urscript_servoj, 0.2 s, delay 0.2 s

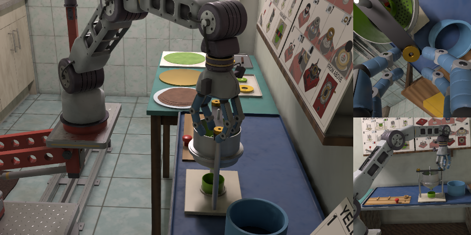R joints 50 41 52 0 87 -11, 755 -526 244, 0 0 -100, 77 -63 0, 30, tips 18 -23 146, 18 23 147, -18 23 146, -18 -22 146. Torso joints 305. Camera 694 -1388 675, -3 91 -42, 100 4 2
servoj([0.8736, 0.7213, 0.9100, 0.0048, 1.5119, -0.1898])
rq_move(194)
set_thumb([0.018, -0.023, 0.146])
set_index([0.018, 0.023, 0.147])
set_middle([-0.018, 0.023, 0.146])
set_ring([-0.018, -0.022, 0.146])
set_torso([0.305])

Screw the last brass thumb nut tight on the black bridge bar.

servoj([0.8575, 0.7742, 0.8121, 0.0007, 1.5591, -1.1647])
rq_move(193)
set_index([0.018, 0.024, 0.147])
set_ring([-0.018, -0.023, 0.146])
